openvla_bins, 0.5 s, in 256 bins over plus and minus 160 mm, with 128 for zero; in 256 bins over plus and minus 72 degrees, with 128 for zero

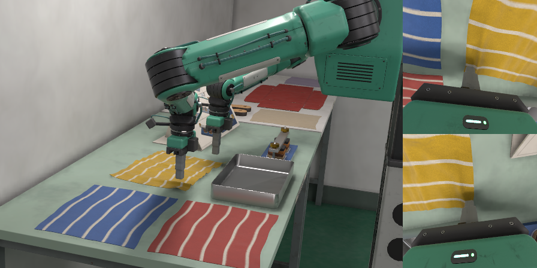R 47 53 1972, -7 96 26, 33 -23 92, 0. L -61 115 1726, -6 96 27, 33 -24 91, 0. Base. Camera 614, 6 -96 -26

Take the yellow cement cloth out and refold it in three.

132 147 132 129 128 128 0 128 148 131 128 128 128 0 128 128 128
